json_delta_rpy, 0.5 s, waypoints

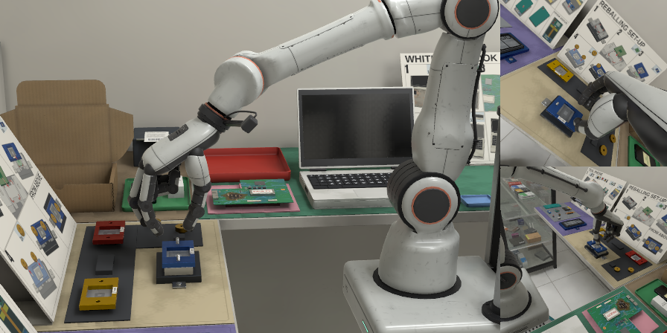R 533 25 84, 0 0 -100, 99 14 0, 36, tips 22 40 175, 33 97 177, 9 98 177, -14 58 90, -30 56 81. Base. Camera 549 1448 648, -10 -95 -31, -99 11 1

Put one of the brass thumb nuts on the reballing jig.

{"arm": {"position": {"x": 12.4, "y": -71.7, "z": 0.0}, "rotation": {"roll": 0.1, "pitch": 0.3, "yaw": 18.2}, "grip": 0.17, "thumb": {"thumb_x": 0.0, "thumb_y": 8.6, "thumb_z": -0.6}, "index": {"index_x": -0.1, "index_y": -8.7, "index_z": -0.7}, "middle": {"middle_x": 0.0, "middle_y": -7.7, "middle_z": 0.0}, "ring": {"ring_x": 0.0, "ring_y": -0.4, "ring_z": 0.8}, "little": {"little_x": 0.2, "little_y": -0.5, "little_z": 0.6}}, "base": {"forward": 0.7, "left": -0.4, "turn_left": 0.0}}
